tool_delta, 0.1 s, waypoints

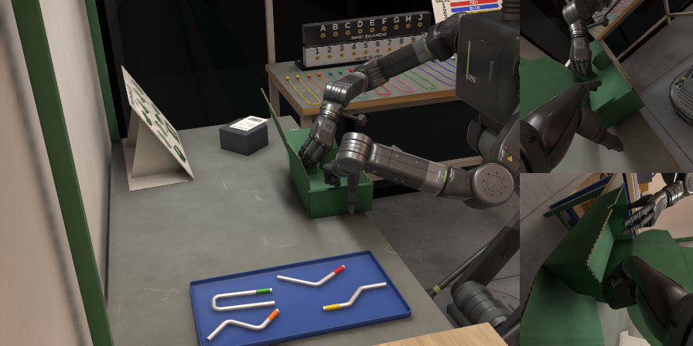R 100 750 1577, -56 83 -2, 3 0 -100, 0, tips 14 38 123, 21 50 126, 4 50 124, -12 48 121, -27 53 109. L 175 736 1348, -2 99 13, 14 13 -98, 96, tips 15 10 124, 27 -132 109, 4 -134 118, -11 -40 57, -22 -38 54. Base. Camera 1646, -3 44 90, 100 6 0

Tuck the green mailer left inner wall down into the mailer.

R500500500500501500501t502530485i498483493m500495497r501496498l501499500 L500495501501500501500t500500500i498498498m500501499r499500500l501500501 B501500500
